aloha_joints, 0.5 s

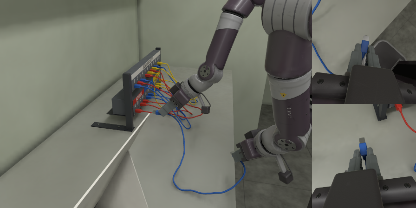R joints -41 43 22 94 71 -33 -31, 516 57 162, 69 -8 -72, -10 -99 1, 14. L joints 52 38 39 129 -78 -41 -41, 250 201 110, 37 -56 -74, -83 -55 0, 14. Torso joints 785. Base. Camera 330 858 563, 24 -88 -41, -97 -26 -1
[0.908, 0.662, 0.686, 2.252, -1.355, -0.712, -0.709, 0.15, -0.715, 0.745, 0.382, 1.637, 1.238, -0.571, -0.533, 0.14, 0.785, 0.000, 0.000, 0.000]

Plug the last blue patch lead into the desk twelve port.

[0.614, 0.472, 0.549, 2.361, -1.113, -0.830, -0.350, 0.00, -0.585, 0.296, 0.594, 2.018, 0.827, -0.594, -0.253, 0.00, 0.789, 0.000, 0.000, 0.000]
